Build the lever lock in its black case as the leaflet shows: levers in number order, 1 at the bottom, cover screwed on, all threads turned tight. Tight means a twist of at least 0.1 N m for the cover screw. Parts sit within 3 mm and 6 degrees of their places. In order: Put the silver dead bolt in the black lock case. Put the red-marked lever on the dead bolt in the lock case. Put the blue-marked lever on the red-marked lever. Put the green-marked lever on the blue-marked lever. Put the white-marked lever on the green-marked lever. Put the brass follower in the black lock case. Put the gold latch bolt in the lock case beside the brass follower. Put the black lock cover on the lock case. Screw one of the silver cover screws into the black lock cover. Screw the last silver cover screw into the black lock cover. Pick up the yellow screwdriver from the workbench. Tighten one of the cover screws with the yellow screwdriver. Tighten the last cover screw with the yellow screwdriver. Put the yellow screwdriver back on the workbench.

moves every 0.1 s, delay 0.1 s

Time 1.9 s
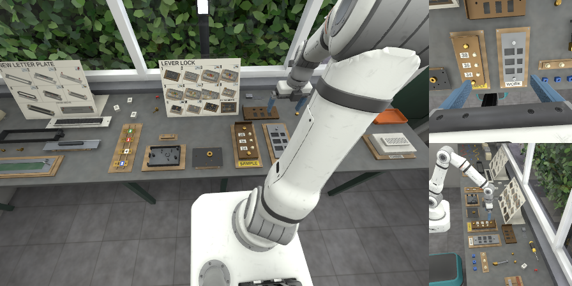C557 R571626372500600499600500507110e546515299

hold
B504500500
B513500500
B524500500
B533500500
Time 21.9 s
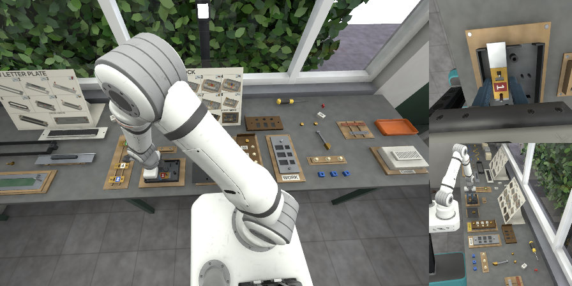C557 R438676320500600500496500600033e477534299

R489471499
R472479498
R457489497
R450496496
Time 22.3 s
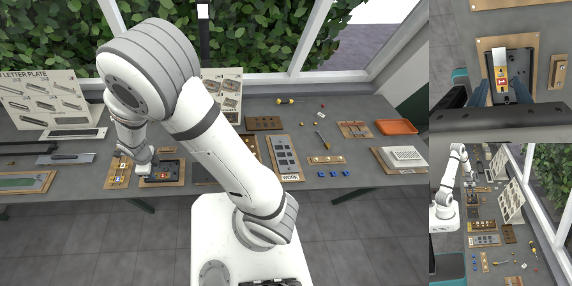C557 R433666320500600500496500600045e480531296

R449499495
R449500495
R449500496
R449500496
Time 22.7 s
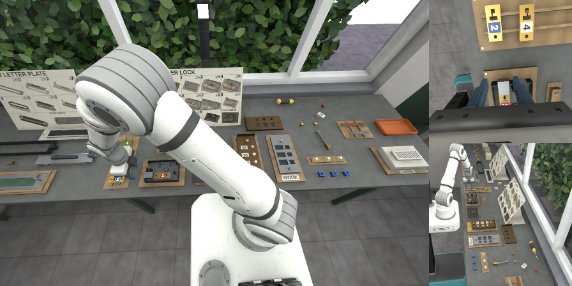C557 R410665318501600500496500600045e468540294

R452501496
R459503496
R470506497
R483510499
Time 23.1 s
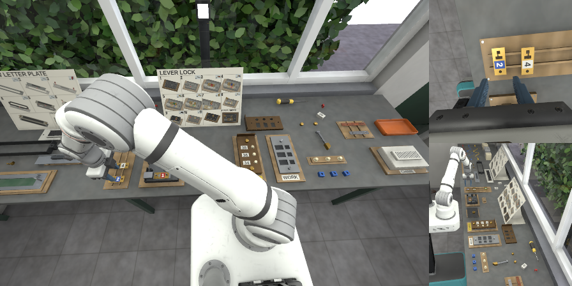C557 R391666316501600500496500600045e459550293

R493511500
R498508500
R500505500
hold
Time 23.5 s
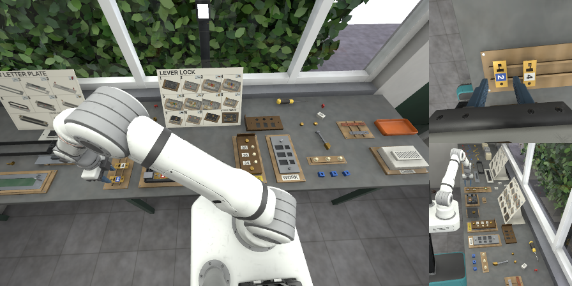C557 R388670316500600500496500600045e457552294

hold
hold
R500505500
R500512500499499501500
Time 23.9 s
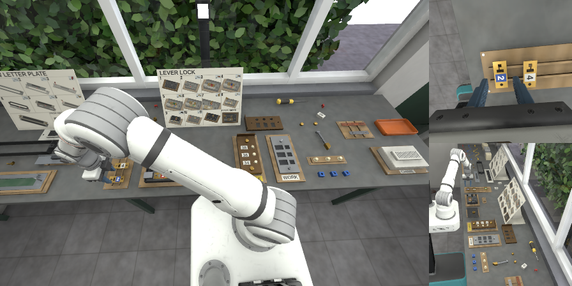C557 R388671316500600500496500600045e457553294

R500517500
R500518500
R501516500
R500512500
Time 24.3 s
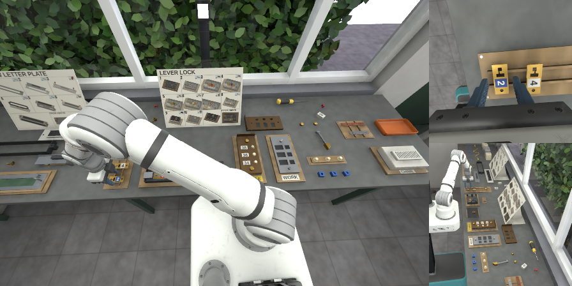C557 R388678316500600499495501600045e455556295

R500507500
R500505500
hold
hold
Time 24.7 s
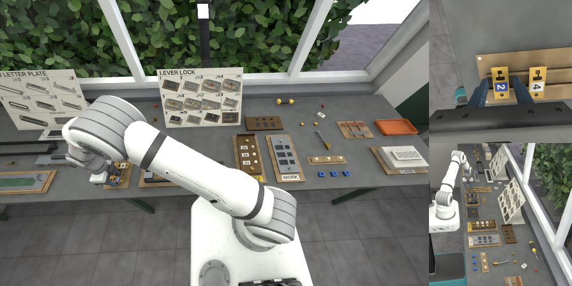C557 R388681316499600500495500600045e454558295

hold
hold
R500500500500500500460
R500500500500500500460
R500500500500500500460
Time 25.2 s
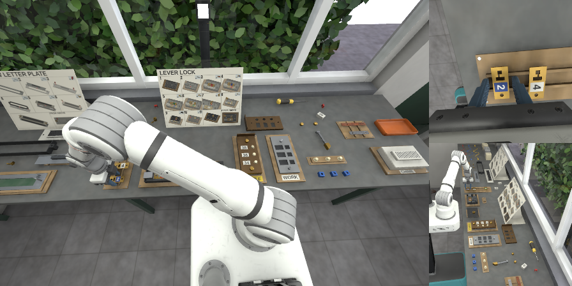C557 R388681316499600500495500600033e454558295

R500500500500500500467
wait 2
R500498500
R500490500
R501480500
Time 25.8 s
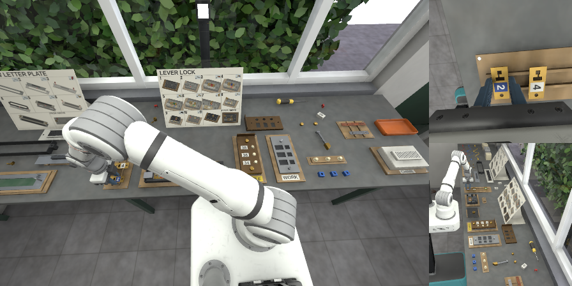C557 R388680316499600499495500600029e454557295

R506470500
R513466501
R531476503
R548490504
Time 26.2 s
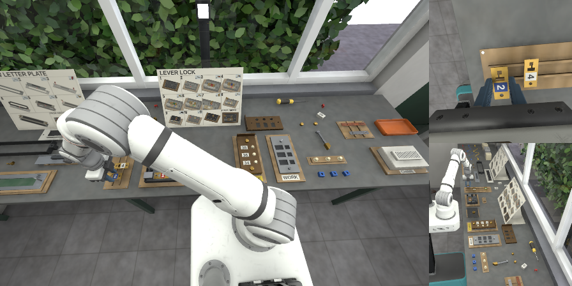C557 R392668317499600500495500600029e461547294

R557499505
R557500505
R558500504500501499500
R557500504
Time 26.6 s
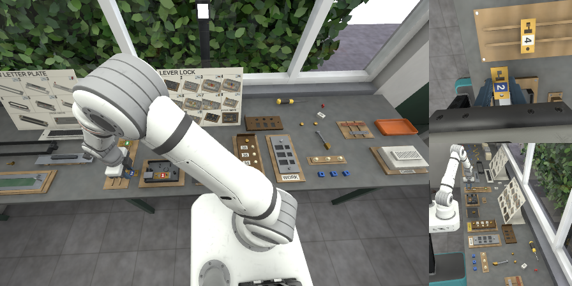C557 R415667319499600499495500600029e473536296

R554500504
R547502504501500499500
R533507503
R519511502
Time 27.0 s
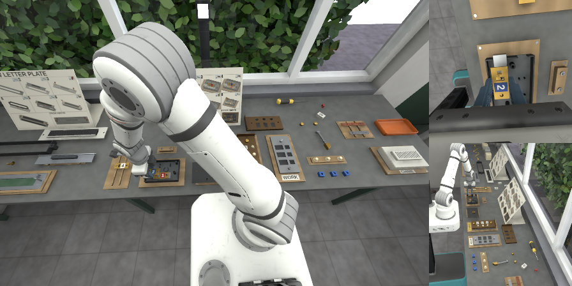C557 R436668320499600500496500600029e481531297

R508511501
R502508500
R500504500
hold
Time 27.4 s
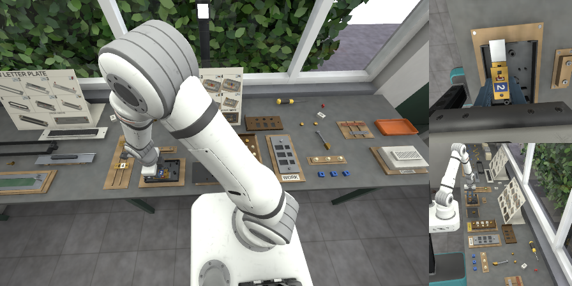C557 R439672320500600500496500600029e479532299

hold
hold
R500503499
R500506499499500500500
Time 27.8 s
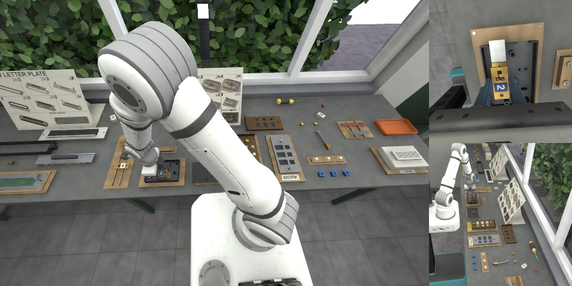C557 R439673321500600500496500600029e479532299

R500507500
R500507500
R500509500500499501500
R500510500
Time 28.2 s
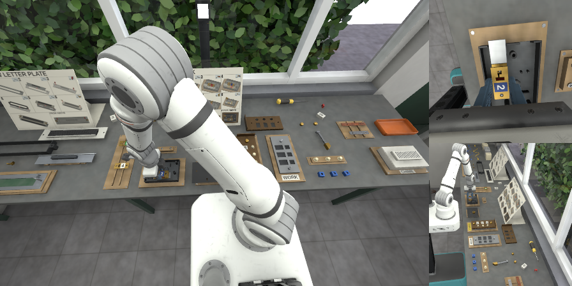C557 R439675320500600499496501600029e478534300

R500508500500500500500
R500505500
R500503500
R500501500
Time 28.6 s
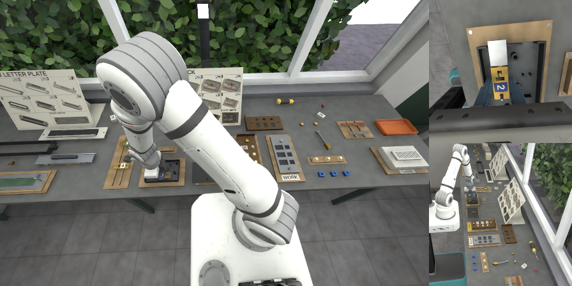C557 R439678320500600499495501600029e476536301

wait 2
R500500500500500500510
R500500500500500500504
R500495500
R500487500
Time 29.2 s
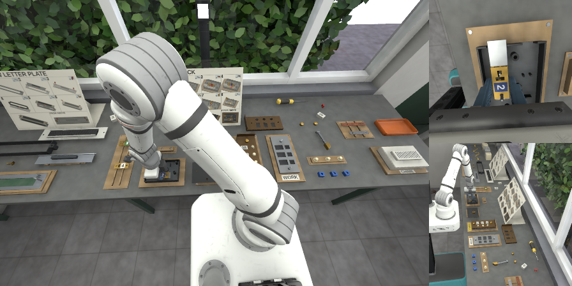C557 R439679320500600499495501600033e475536301

R499476501500500500512
R497467503
R486470511
R472482523
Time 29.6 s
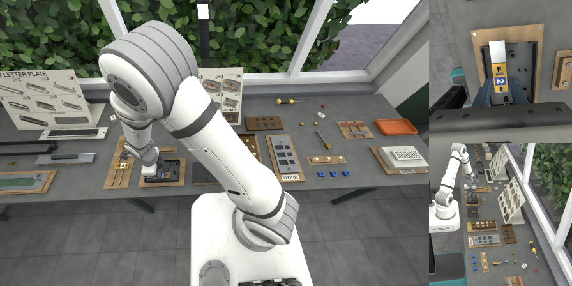C557 R438668321500600499495500600041e482530298

R461495532
R457500536
R457500536
R457499535
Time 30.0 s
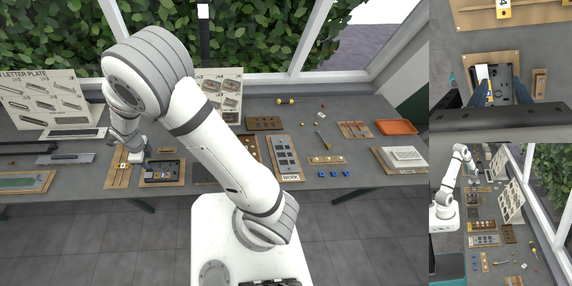C557 R425665332500600499495501600045e477536302

R457500535
R457500535
R457500536
R457500535
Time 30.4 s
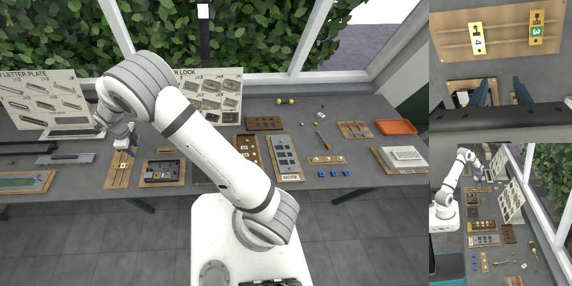C557 R406665347500600499495501600045e468548310

R459501533
R463501531
R471505524
R482510515
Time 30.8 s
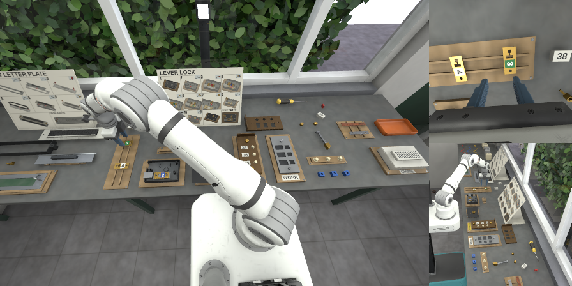C557 R388666362500600499496501600045e458569318

R492511506
R497508502501500500500
R499504501
hold
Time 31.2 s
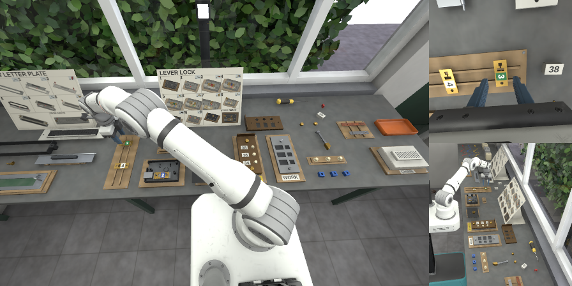C557 R385670365500600499496501600045e457574319

R500501500
hold
hold
R500506499
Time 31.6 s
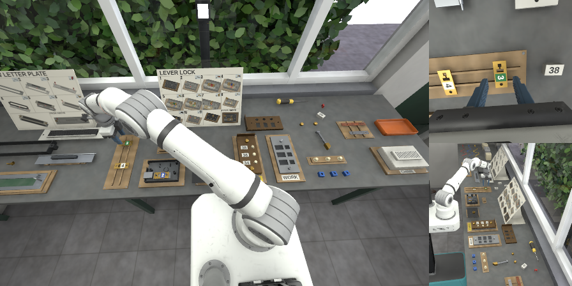C557 R385670365500600500495500600045e456574319

R500513499501500501500
R500518500
R499518500
R500516500
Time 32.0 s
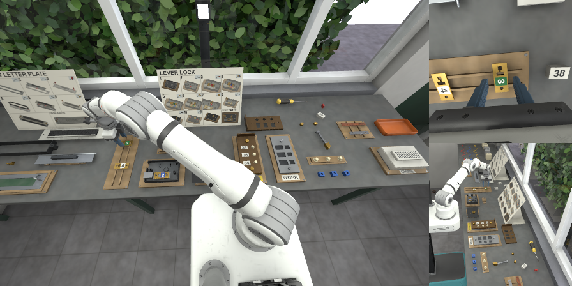C557 R385676365500600501495499600045e456576319

R500513500
R500508500
R500505500
hold
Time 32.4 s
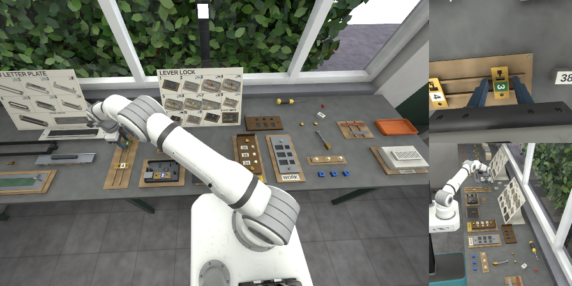C557 R384681365500600501495499600045e455579320

hold
R500502500500500500460
R500502500500500500460
R500502500500500500460
R500502501500500500460
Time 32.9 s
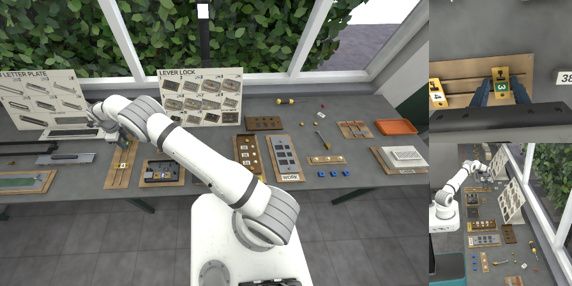C557 R384681365499600500495500600031e455580320

hold
hold
R500497500
R500488500
R501476499
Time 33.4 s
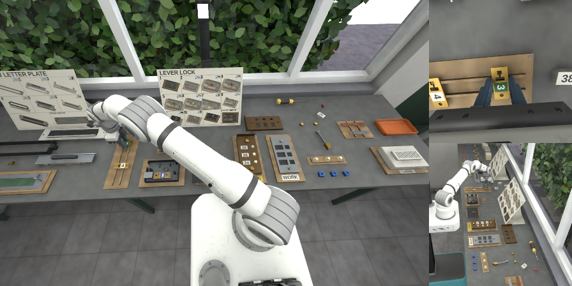C557 R384681365499600500495500600029e455580320

R504465497
R513468489
R528481478
R539494468500500499500
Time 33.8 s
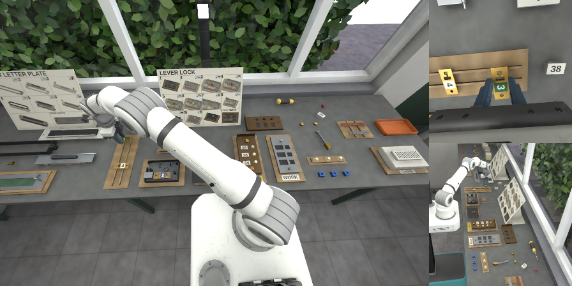C557 R387669363499600500495500600029e458570318

R543498464
R543499464
R544500464
R544500465
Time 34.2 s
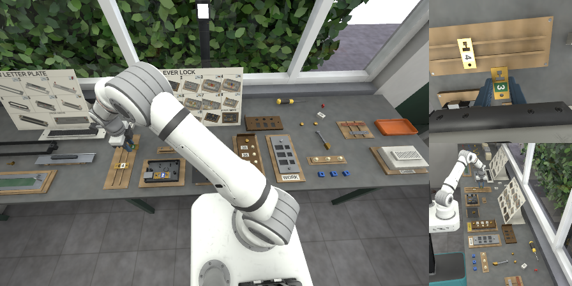C557 R403667349499600501495499600029e466551311

R544500465
R543500465
R543500464
R541500466
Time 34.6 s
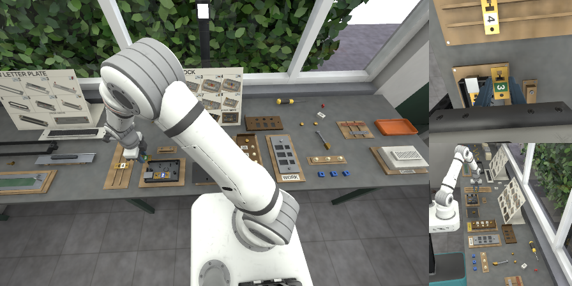C557 R422668335499600501495499600029e475538304

R538501469
R530505476
R518510485
R508511493
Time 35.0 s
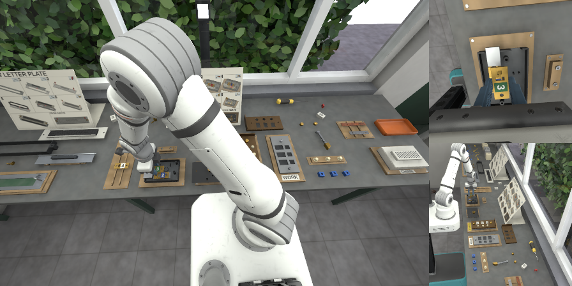C557 R437668322499600501495499600029e481531298

R502509498
R501505500
R500502500
hold
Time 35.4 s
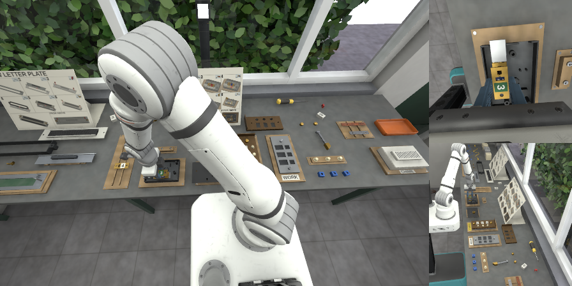C557 R439672320500600500495500600029e480532299

hold
R500503500500501500500
R500505500
R500507500
R500506500501500500500
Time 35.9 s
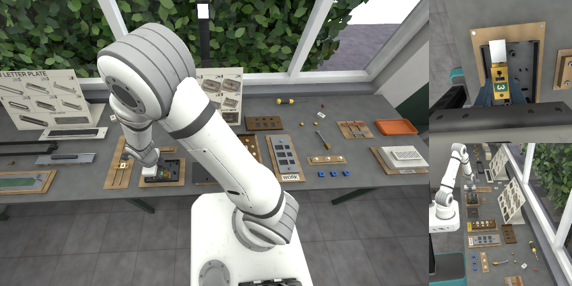C557 R439674320500600500496500600029e478533299

R500508500
R500508500
R500507500
R500505500
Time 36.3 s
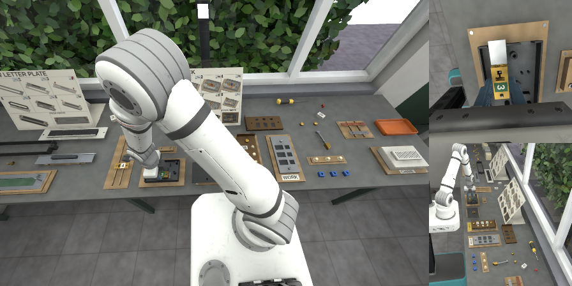C557 R439677320500600501496499600029e476535300

hold
hold
hold
R500500500500500500510
R500500500500500500504
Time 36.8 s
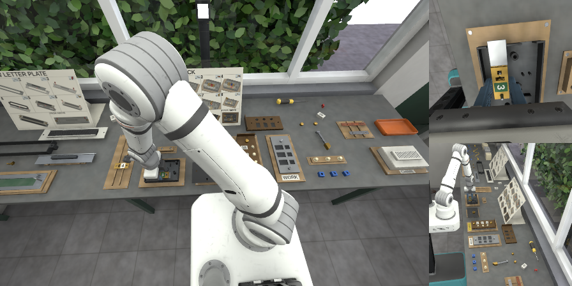C557 R439678320500600501496499600029e476535300

R500495500
R500486500
R496476500500500500512
R490468502
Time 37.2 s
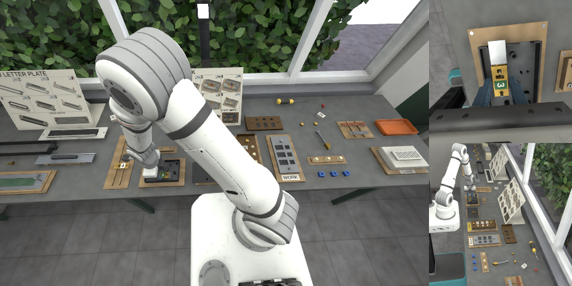C557 R439674320500600501496499600033e477534300

R476472506
R459485511499500500500
R447497514
R444501515
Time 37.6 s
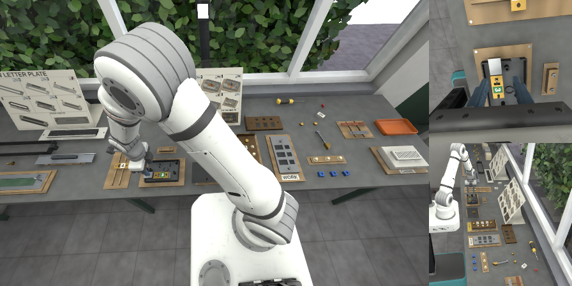C557 R426665324500600500496500600045e479532297

R445500514
R445499514
R446500514
R450501512
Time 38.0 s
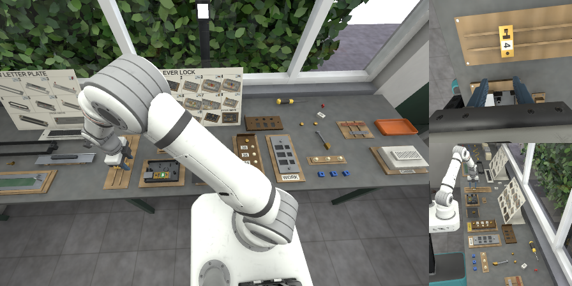C557 R401665330501600500496500600045e465546301

R461505509
R476510506
R489512504
R496510502
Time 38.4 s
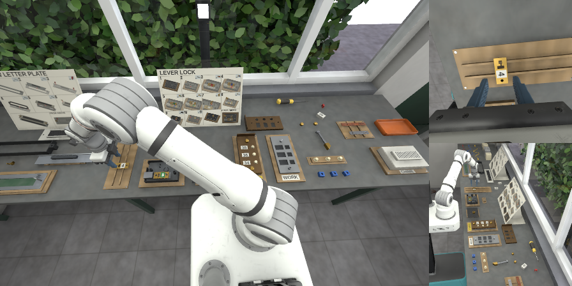C557 R389669333500600500496500600045e458555302

R499506500
hold
hold
hold
hold
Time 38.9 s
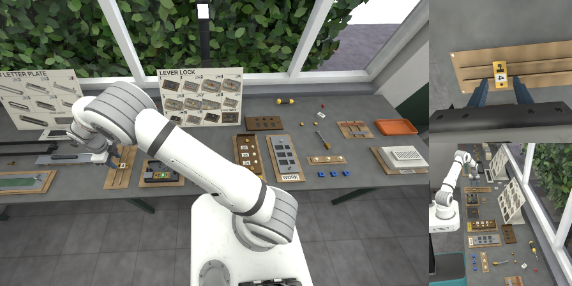C557 R389670333500600500496500600045e458556303

R500506500500499500500
R500513500
R500518501
R500518501
R500515500
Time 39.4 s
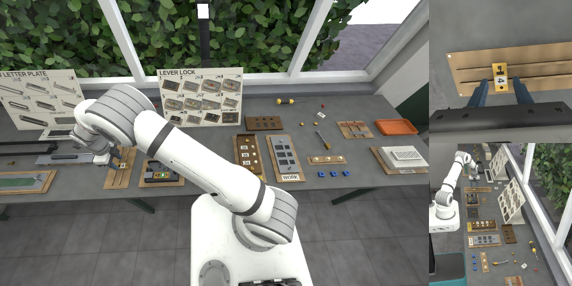C557 R389675333500600500495500600045e456559303

R500512500
R500508500
R500505500
hold
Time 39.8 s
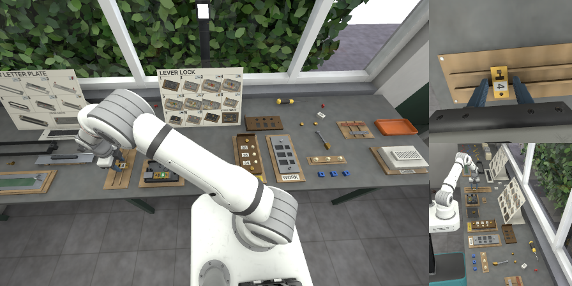C557 R389680333500600500495500600045e455562304

hold
R500501500500500500460
R500501500500500500460
R500501500500500500460
hold
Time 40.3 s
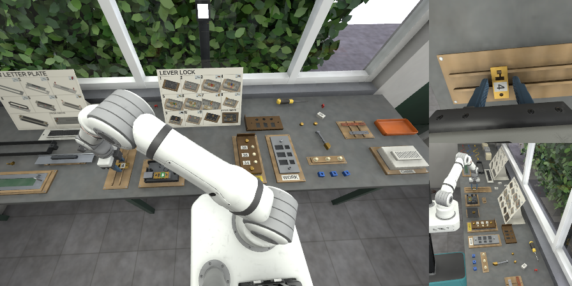C557 R389681333500600500495500600036e454562304

R500501500500500500464
hold
R500497500
R500489500
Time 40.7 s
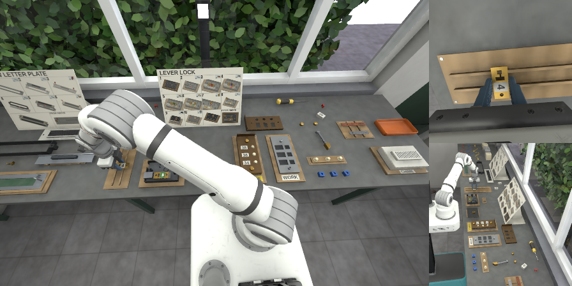C557 R389681333500600500496500600029e454562304

R500478500
R502468500
R512470497
R530480492
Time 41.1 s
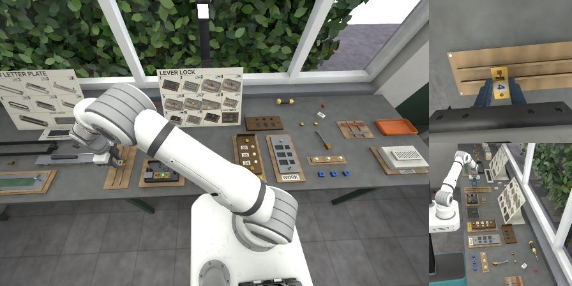C557 R391670333500600500495500600029e459555303

R544491489
R550497487
R550499487
R550500487
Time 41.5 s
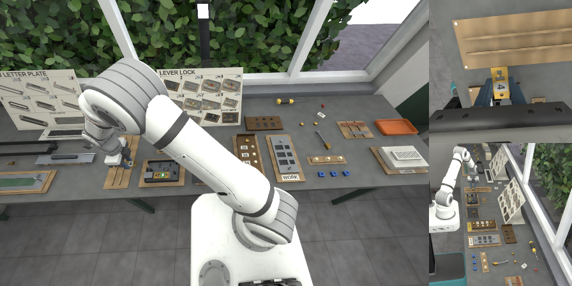C557 R407668329500600500495500600029e466545301

R550500487
R551500487
R547501488
R541502489
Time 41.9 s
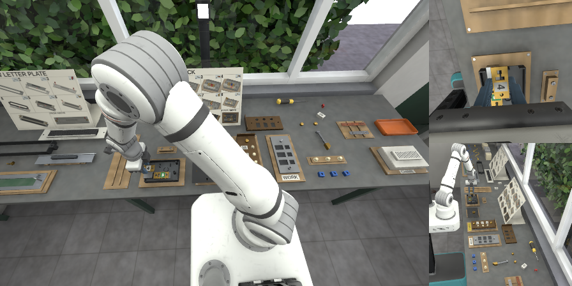C557 R430668323500600500495500600029e478533298

R530505492
R517509496
R507511498
R502509500
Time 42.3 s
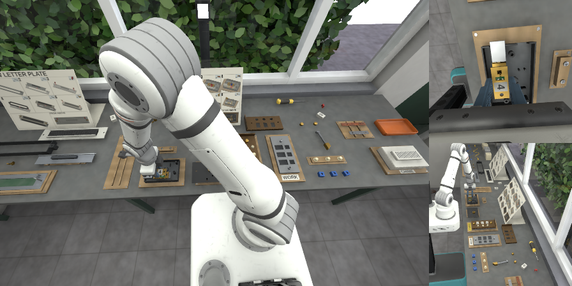C557 R439670321500600500495500600029e481531298

R501505500
hold
hold
hold
R499503500500501500500
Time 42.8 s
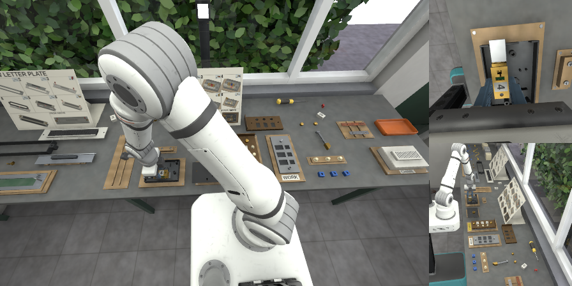C557 R439672320500600500495500600029e479532299

R499506500
R499508500
R500508500501500500500
R500508500
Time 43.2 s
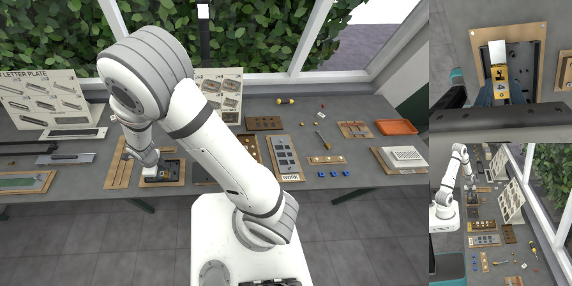C557 R439675320500600500496500600029e478533300

R500507500
R500503500
hold
hold
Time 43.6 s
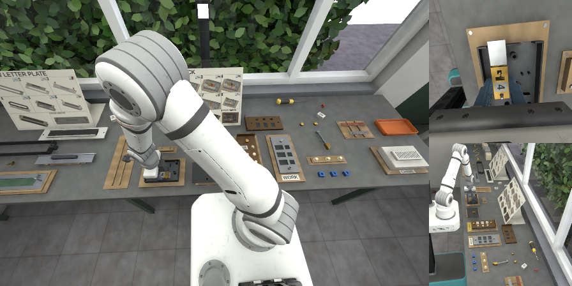C557 R439677320500600501496499600029e476535300

R500500500500500500510
R500500500500500500504
R500495500
R500487499
R499477501499503500500
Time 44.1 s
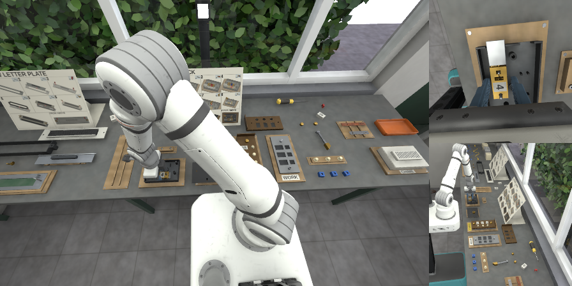C557 R439677321500600501496499600034e477535300

R498470509499507500500
R494474523500517500500
R489486537500528500500
R486497548499536500500
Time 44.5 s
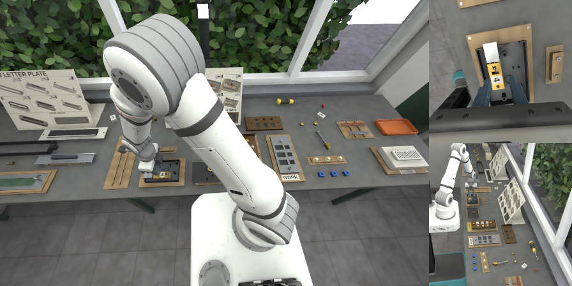C557 R437665327500600501513499599033e482531301

R485501552499539500500
R486500551500540500500
R486499550502539500500
R486500551502539501500
